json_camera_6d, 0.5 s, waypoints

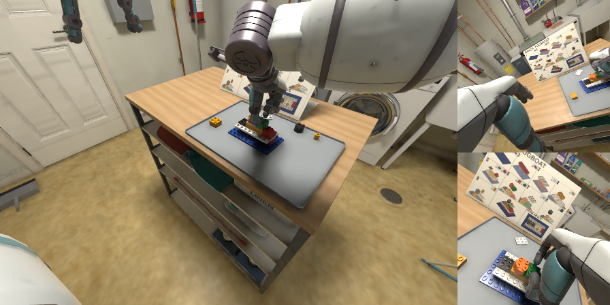R 102 -96 520, -1 72 69, 69 -49 53, 9, tips 24 37 133, 27 77 134, 9 56 79. L -267 -275 382, 0 73 69, -48 60 -64, 119, tips 21 14 152, 30 -130 154, 6 -130 154. Camera 362, 0 -73 -69
{"right": {"position": [0.102, -0.096, 0.520], "rotation": [-0.722, -0.488, 0.491, 0.692, -0.493, 0.527], "gripper": 0.009, "thumb": [0.024, 0.037, 0.133], "index": [0.027, 0.077, 0.134], "middle": [0.009, 0.056, 0.079]}, "left": {"position": [-0.267, -0.275, 0.382], "rotation": [0.879, 0.327, -0.347, -0.476, 0.603, -0.640], "gripper": 0.119, "thumb": [0.021, 0.014, 0.152], "index": [0.030, -0.130, 0.154], "middle": [0.006, -0.130, 0.154]}}

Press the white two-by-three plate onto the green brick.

{"right": {"position": [0.118, -0.155, 0.550], "rotation": [-0.872, -0.346, 0.345, 0.489, -0.597, 0.636], "gripper": 0.009, "thumb": [0.024, 0.037, 0.133], "index": [0.026, 0.078, 0.135], "middle": [0.009, 0.054, 0.090]}, "left": {"position": [-0.267, -0.274, 0.381], "rotation": [0.879, 0.326, -0.347, -0.477, 0.603, -0.639], "gripper": 0.119, "thumb": [0.021, 0.014, 0.152], "index": [0.030, -0.130, 0.154], "middle": [0.006, -0.130, 0.154]}}
